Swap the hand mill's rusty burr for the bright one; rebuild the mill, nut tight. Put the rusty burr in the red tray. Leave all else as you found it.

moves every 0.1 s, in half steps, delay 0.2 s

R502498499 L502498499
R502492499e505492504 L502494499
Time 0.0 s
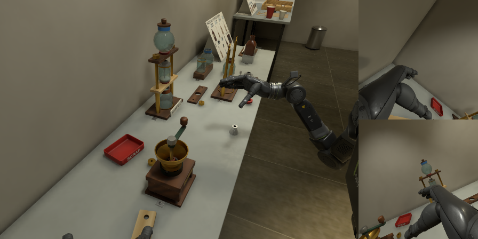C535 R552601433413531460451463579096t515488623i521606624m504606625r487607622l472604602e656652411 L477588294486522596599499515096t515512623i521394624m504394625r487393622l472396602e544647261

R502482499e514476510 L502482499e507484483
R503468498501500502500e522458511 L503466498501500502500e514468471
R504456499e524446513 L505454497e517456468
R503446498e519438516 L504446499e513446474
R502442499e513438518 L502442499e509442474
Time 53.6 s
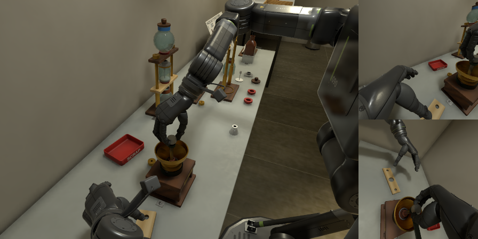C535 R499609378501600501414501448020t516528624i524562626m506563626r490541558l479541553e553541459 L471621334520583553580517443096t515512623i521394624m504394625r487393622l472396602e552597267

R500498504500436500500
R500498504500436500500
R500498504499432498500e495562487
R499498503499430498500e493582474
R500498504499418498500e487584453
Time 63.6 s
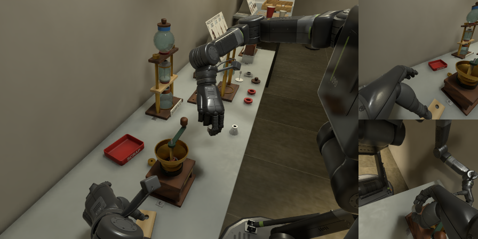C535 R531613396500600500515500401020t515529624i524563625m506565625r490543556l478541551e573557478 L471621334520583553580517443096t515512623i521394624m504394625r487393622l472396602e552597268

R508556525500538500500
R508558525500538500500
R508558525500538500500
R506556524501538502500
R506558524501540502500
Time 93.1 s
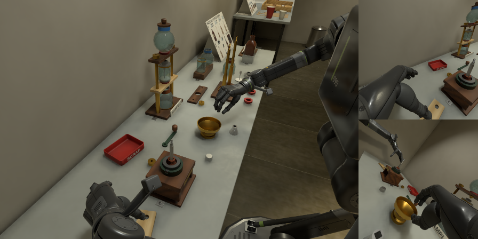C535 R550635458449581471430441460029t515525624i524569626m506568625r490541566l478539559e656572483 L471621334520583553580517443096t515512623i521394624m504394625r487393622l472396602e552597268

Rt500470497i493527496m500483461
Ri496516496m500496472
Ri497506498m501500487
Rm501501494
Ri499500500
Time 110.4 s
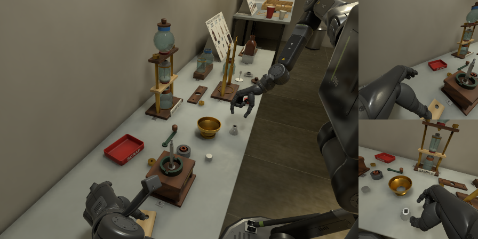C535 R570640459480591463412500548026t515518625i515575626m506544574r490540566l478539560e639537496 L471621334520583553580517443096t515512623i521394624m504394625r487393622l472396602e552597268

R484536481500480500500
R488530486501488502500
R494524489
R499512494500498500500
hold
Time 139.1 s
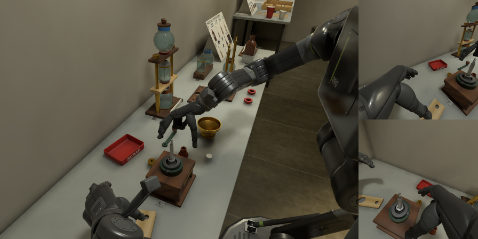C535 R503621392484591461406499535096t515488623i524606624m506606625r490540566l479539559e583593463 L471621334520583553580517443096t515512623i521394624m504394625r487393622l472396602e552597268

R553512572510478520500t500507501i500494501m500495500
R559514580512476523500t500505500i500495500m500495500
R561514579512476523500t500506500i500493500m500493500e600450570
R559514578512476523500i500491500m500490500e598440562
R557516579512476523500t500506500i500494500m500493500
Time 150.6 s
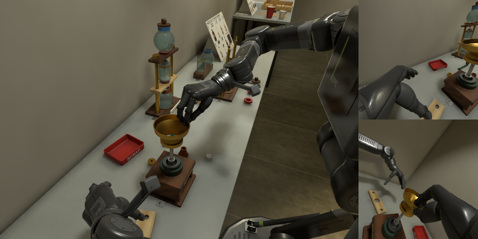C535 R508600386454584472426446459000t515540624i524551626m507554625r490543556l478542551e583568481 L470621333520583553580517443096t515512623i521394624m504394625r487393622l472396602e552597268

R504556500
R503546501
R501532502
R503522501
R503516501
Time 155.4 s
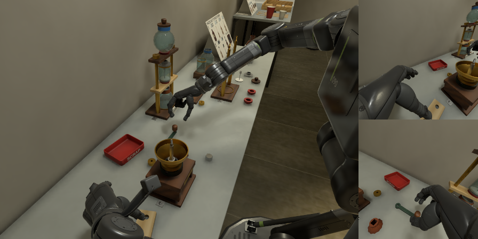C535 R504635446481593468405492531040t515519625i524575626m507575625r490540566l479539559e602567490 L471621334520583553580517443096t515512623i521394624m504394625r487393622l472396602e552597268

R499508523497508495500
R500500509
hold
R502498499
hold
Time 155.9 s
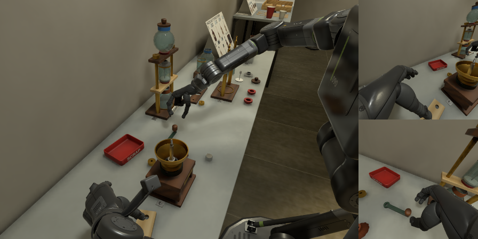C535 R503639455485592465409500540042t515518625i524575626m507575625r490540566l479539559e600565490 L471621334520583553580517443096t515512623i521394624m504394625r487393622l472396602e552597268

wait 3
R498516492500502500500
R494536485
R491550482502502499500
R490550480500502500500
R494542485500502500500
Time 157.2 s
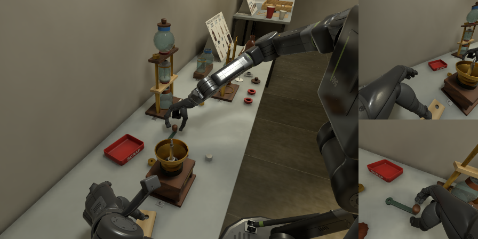C535 R500653450484593466409500542042t515518625i524575626m507575625r490540566l479539559e596575485 L471621334520583553580517443096t515512623i521394624m504394625r487393622l472396602e552597268

Rt500506500i500494500m500495500
Rt500506500i500494500m500495500
Rt500506500i500494500m500495500
Rt500505500i500494500m500495500
Rt500505500i500494500m500495500
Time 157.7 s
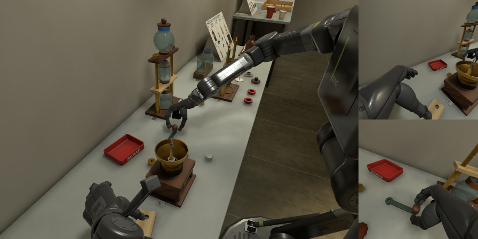C535 R500653450484593466409500542032t515523625i524570626m507571625r490540566l479539559e596575485 L471621334520583553580517443096t515512623i521394624m504394625r487393622l472396602e552597268

Rt500505500i500494500m500495500
Rt500505500i500494500m500495500
Rt500500499i500498500m500494500
Rt500505499i499496499m499498499
R502498499t501515495i498493497m499496497r500500498l500500498
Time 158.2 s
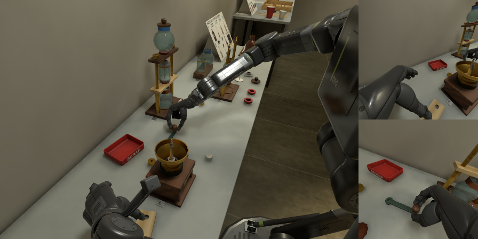C535 R500653450484593466409500542019t515529625i524562626m507563626r490540566l479539559e596575485 L471621334520583553580517443096t515512623i521394624m504394625r487393622l472396602e552597268

Rt501520494i498492497m499495497r500500497
Rt502518495r500500497l501500497
Rt502516495i499491497m500493497r500500497
Rr500500497l501501497
Rt502517495i499490497r500500497
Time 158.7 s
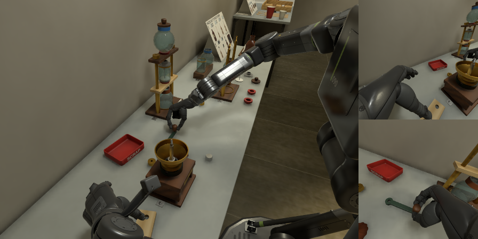C535 R500653450484593466409500542016t515531624i524561626m506562625r490540563l479539558e596575485 L471621334520583553580517443096t515512623i521394624m504394625r487393622l472396602e552597268

Rr500500497l500500498
Ri498490497m500492497r500501497l500500498
Rt502518494l500500498
Rl500501498
Rt503519494r500501499
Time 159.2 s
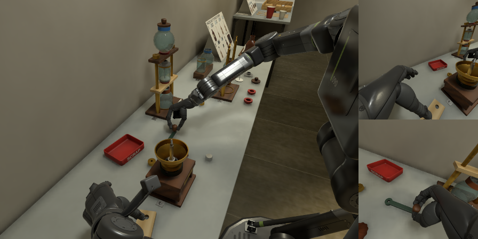C535 R500653450484593466409500542016t515531624i524561626m506562625r490540559l479540553e596575485 L471621334520583553580517443096t515512623i521394624m504394625r487393622l472396602e552597268

R502494499l500501499
R502482499t503520493i498489496m499491496r499501499l500501499
R500466500r499501499
R501450497i498488496e503472514
R502440490t503521493r500501499e501468515
R499434476e497474511
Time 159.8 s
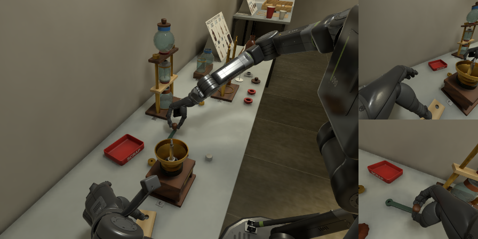C535 R500651450484593466409500542016t515531624i524561626m506562625r490542556l478541551e596573486 L471621334520583553580517443096t515512623i521394624m504394625r487393622l472396602e552597268

R498432458e491480505
R497430447
R495430444
R495432444498498501500
R497432443
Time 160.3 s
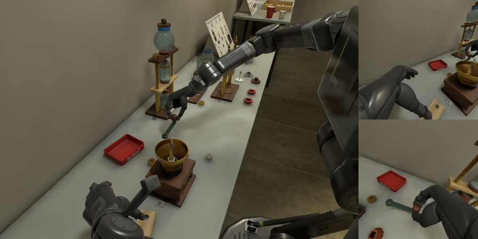C535 R500633442484593466409500542016t515531624i525561626m506562625r490543556l478542551e595567488 L471621334520583553580517443096t515512623i521394624m504394625r487393622l472396602e552597268

R497432443
R497432443e466482491
R499432442e462480488
R504434442e464482487
R508436437498498501500
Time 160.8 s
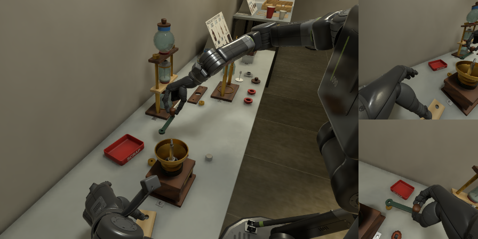C535 R498616427484593466409500542016t515531624i525561626m506562625r490543556l478542551e588564486 L471621334520583553580517443096t515512623i521394624m504394625r487393622l472396602e552597268

R512442437
R520450438
R526458441
R531472448
R533482456i497487496
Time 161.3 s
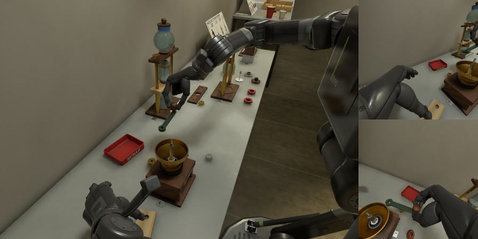C535 R500601411484592465409500541016t515531624i525561626m506562625r490543556l478542551e578561482 L471621334520583553580517443096t515512623i521394624m504394625r487393622l472396602e552597268

R529492469498498501500e489498492
R525496478
R515498490
R507498496
hold
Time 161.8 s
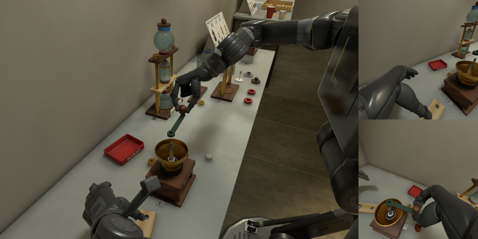C535 R507597401484592465409500541016t515531624i524561626m506562625r490543556l478542551e574560478 L471621334520583553580517443096t515512623i521394624m504394625r487393622l472396602e552597268

hold
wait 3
R503506501500504500500
R502516499500506500500
R502518499500506500500
R502514499
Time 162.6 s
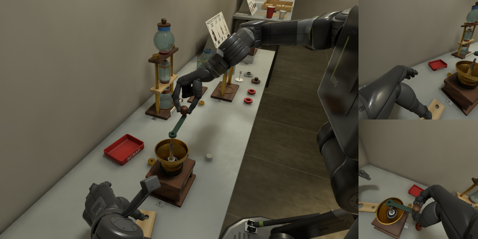C535 R508597400484592465409500541016t515531624i524561626m506562625r490543556l478542551e574561478 L471621334520583553580517443096t515512623i521394624m504394625r487393622l472396602e552597268

R503514501
R503512501
R503506501
R503500501
hold
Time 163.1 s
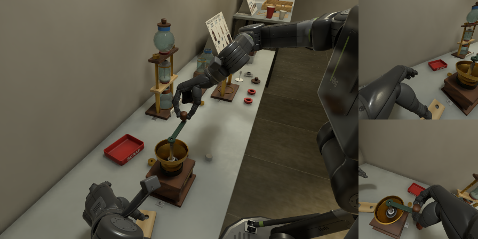C535 R508602400483592465410500544016t515531624i524561626m506562625r490543556l478542551e574564477 L471621334520583553580517443096t515512623i521394624m504394625r487393622l472396602e552597268

hold
hold
Ri498486494m500492497
hold
hold
R503498501
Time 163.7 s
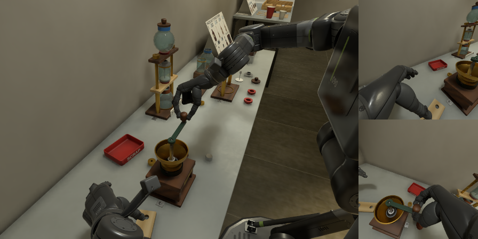C535 R508603400483592465410500544015t515531624i524560626m506562625r490543556l478542551e574564477 L471621334520583553580517443096t515512623i521394624m504394625r487393622l472396602e552597268

R503500501
R504500500
R504500500
R503502501
R499502503
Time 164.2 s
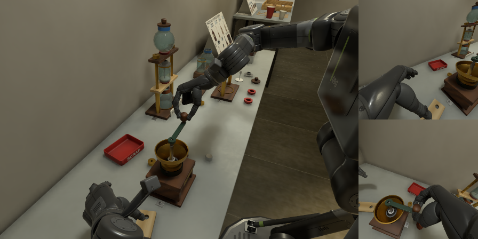C535 R508603400483592465410500544015t515531624i525560625m506562625r490543556l478542551e574564477 L471621334520583553580517443096t515512623i521394624m504394625r487393622l472396602e552597268

R501502502
R504500500
R504500500
R500500500
R503502501
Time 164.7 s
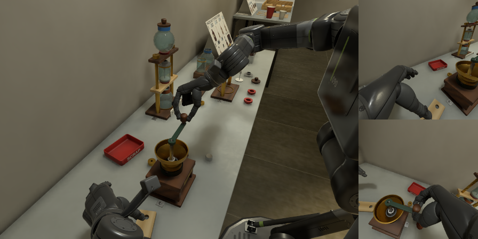C535 R508604400483592465410500544015t515531624i525560625m506562625r490543556l478542551e574565477 L471621334520583553580517443096t515512623i521394624m504394625r487393622l472396602e552597268

hold
R503500501
R500500500
R503500501
R504500500
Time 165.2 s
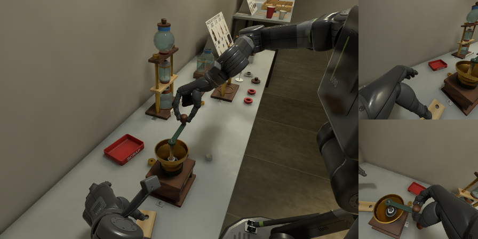C535 R508605400483592465410500544015t515531624i525560625m506562625r490543556l478542551e574565477 L471621334520583553580517443096t515512623i521394624m504394625r487393622l472396602e552597268

R503500501
R499502503
R501502502
hold
hold
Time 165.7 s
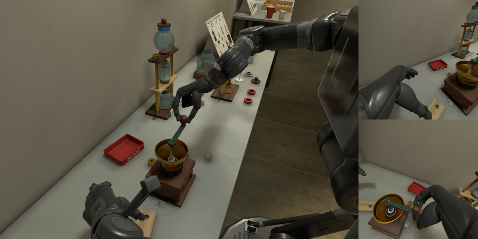C535 R508606400483592465410500544015t514531624i525560625m506562625r490543556l478542551e575566477 L471621334520583553580517443096t515512623i521394624m504394625r487393622l472396602e552597268

Rt505522493i496487495
hold
R502498499
hold
R503498501
hold
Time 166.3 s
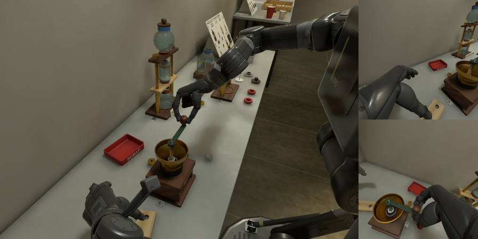C535 R508606400483592465410500544016t515531624i523561625m506562625r490543556l478542551e575566477 L471621334520583553580517443096t515512623i521394624m504394625r487393622l472396602e552597268

hold
Rt503517495i499490497m500494498
Rt501506499i500497499m500498500
Rt500499500i500501500m500501500
Rt500499500m500501500
Rt500499500i499501500m500502500
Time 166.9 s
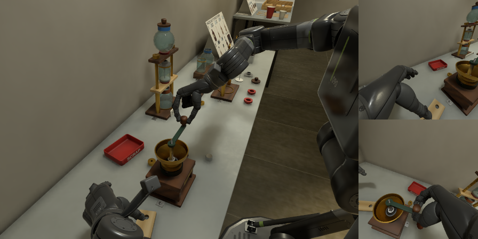C535 R508606400483592465410500544017t514530625i523561626m506563625r490543556l478542551e575566477 L471621334520583553580517443096t515512623i521394624m504394625r487393622l472396602e552597268

Rt500498500i499502500m500502500
Rt500495500i500507500m500506500r500499501l500499501
Rt501490500i501512500m500511500r500497503
Rm500509500r500498506l501498505
Rr500499504l501499504
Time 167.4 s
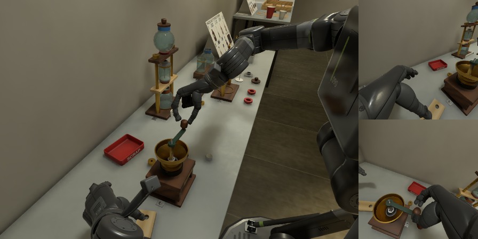C535 R508606400483592465410500544027t514525625i523567626m506568625r490542556l478541551e575566477 L471621334520583553580517443096t515512623i521394624m504394625r487393622l472396602e552597268

Rr500500503
Rr500501504l500500502
hold
Rl500500502
Rr500500502l500500502
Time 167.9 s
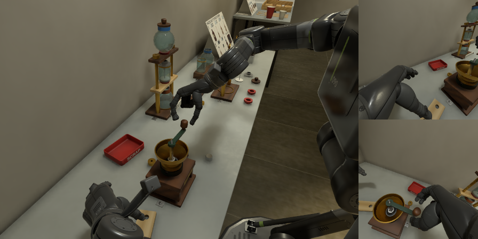C535 R508606400483592465410500544042t515518625i523575626m506575625r490541563l478539556e575566477 L471621334520583553580517443096t515512623i521394624m504394625r487393622l472396602e552597268

hold
Rr500499501l501500502
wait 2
R503476501
R505454502500496500500e495470507
R519446506504486503500
R532456510508474503500i500501500
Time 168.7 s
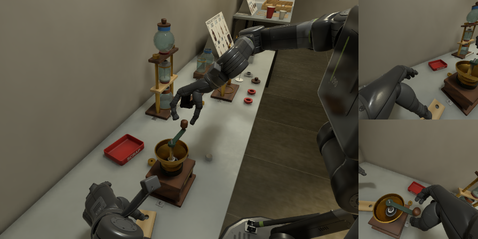C535 R508605400483592465410500544042t515518625i523575626m506575625r490540566l479539560e574566477 L471621334520583553580517443096t515512623i521394624m504394625r487393622l472396602e552597268

R540474513510466502500
R543486514511464503500
R543494514511464503500
R541498515511464503500m500501500
R539504514510464502500
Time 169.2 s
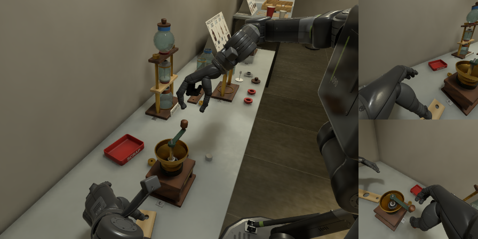C535 R514596402488594468403497525042t515518625i523576626m506575625r490540566l479539560e580558484 L471621334520583553580517443096t515512623i521394624m504394625r487393622l472396602e552597268

R538510512510464502500
R532520513511464503500
R526528511511464503500
R523536510511464503500e523490510
R519542510510464502500t500499500e517492507
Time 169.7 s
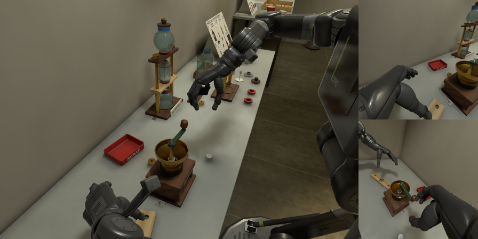C535 R525598406496597475401493489043t515518625i523576626m506576625r490540566l479539560e591555490 L471621334520583553580517443096t515512623i521394624m504394625r487393622l472396602e552597268

R514550510510464502500
R512558510511466503500
R509566509511466503500
R506572508511464503500
R502578508511464503500
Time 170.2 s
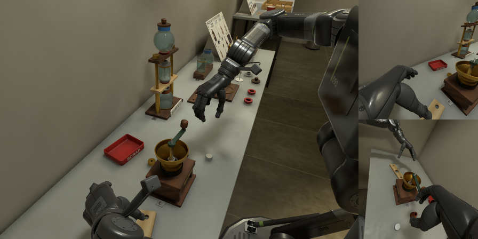C535 R530609408500599483409493459044t515517625i523576626m506576625r490540566l479539560e596554492 L471621334520583553580517443096t515512623i521394624m504394625r487393622l472396602e552597268

R500582509511464503500
R499584507511464503500
R499582507511464503500e464506483
R501570506511470503500e466506482
R498550505508478503500
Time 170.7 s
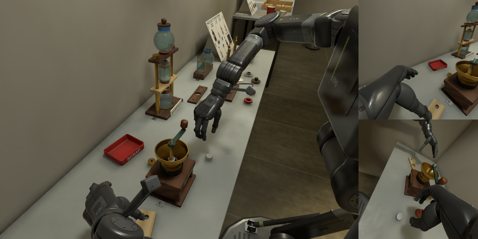C535 R530632411501600494429497429044t515517625i523576626m506576625r490540566l479539560e592559489 L471621334520583553580517443096t515512623i521394624m504394625r487393622l472396602e552597268

R501528502503488501500
R501506502501496502500
hold
hold
hold
